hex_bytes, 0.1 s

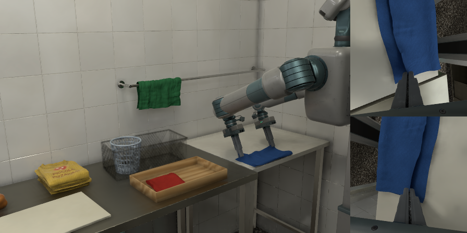R 573 676 1986, 25 90 -35, -53 44 73, 2. L 352 674 1822, 26 90 -35, 52 -44 -73, 2. Base. Camera 710, -1 24 97, 100 2 0

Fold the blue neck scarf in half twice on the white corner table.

7F08267FE800800800FF98057DC80A800800800FFF800800800
